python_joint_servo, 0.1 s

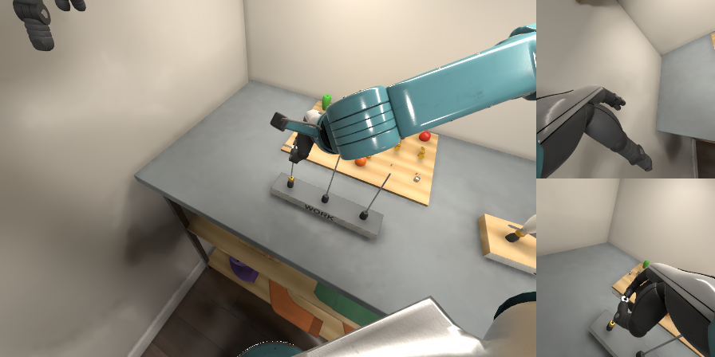R joints 118 52 -114 140 46 -83 136, 466 -190 989, 25 28 -93, 82 -57 5, 2, tips 18 34 106, 19 57 108, 7 45 62. L joints 119 19 -63 93 71 -115 58, 500 92 1246, 3 14 -99, -100 6 -3, 96, tips 15 12 123, 21 -106 124, 4 -106 125. Torso joints 272. Base. Head -19 50. Camera 154 -25 1322, 60 -21 -77, -33 -95 0
right.servo_j([2.066, 0.916, -1.992, 2.449, 0.804, -1.453, 2.368])
right.gripper.move(0.002)
right.move_thumb(0.018, 0.034, 0.106)
right.move_index(0.019, 0.057, 0.108)
right.move_middle(0.007, 0.045, 0.062)
left.servo_j([2.085, 0.335, -1.096, 1.622, 1.232, -2.004, 1.014])
left.gripper.move(0.096)
left.move_thumb(0.015, 0.012, 0.123)
left.move_index(0.021, -0.106, 0.124)
left.move_middle(0.004, -0.106, 0.125)
torso.move(0.272)
base.move(0.000, 0.000, 0.000)
head.move(-0.333, 0.880)

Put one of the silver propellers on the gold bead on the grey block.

right.servo_j([1.952, 0.898, -2.041, 2.432, 0.655, -1.444, 2.423])
right.gripper.move(0.000)
right.move_thumb(0.016, 0.037, 0.105)
right.move_index(0.020, 0.050, 0.104)
head.move(-0.330, 0.880)
